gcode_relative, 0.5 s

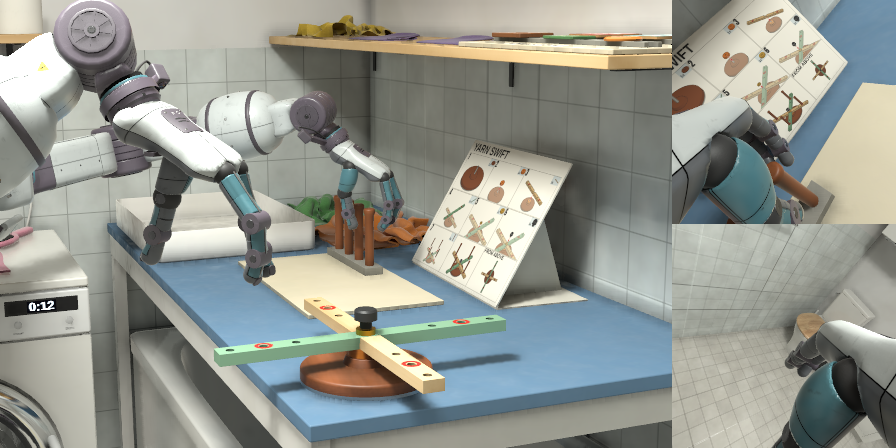R 640 -609 291, 0 0 -100, 87 -49 0, 119, tips 21 -14 152, 30 130 154, 6 130 155. L 833 505 118, 0 0 -100, -98 18 0, 42, tips 21 -27 154, 34 -89 155, 9 -89 155. Camera 795 -1773 547, -1 98 -19, 100 1 -1

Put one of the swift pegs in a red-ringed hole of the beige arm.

T1 G91 G1 X0.0 Y0.1 Z0.0
T2 G91 G1 X0.4 Y0.0 Z-18.4 A0.0 B0.0 C0.0 S42.2
